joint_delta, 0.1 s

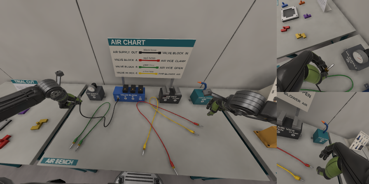R joints 108 83 -113 131 -130 78 -97, 409 -371 202, 1 0 -100, 87 -50 1, 28, tips 15 25 124, 24 68 126, 6 68 125, -10 40 66, -22 39 60. L joints 66 79 -73 111 62 -77 138, 466 412 164, 41 -40 -82, 0 -90 44, 8, tips 15 -34 124, 22 -57 126, 5 -57 125, -10 -43 56, -22 -42 50. Torso joints 457. Base. Camera 102 4 629, 71 4 -70, 5 -100 0

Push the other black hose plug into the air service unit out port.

R500500500500500500500501t500500500i500500500m500500500r500500500l500500500 L485447487420530477415492t504472488i499516494m500511494r500501501l501501501 B500500500
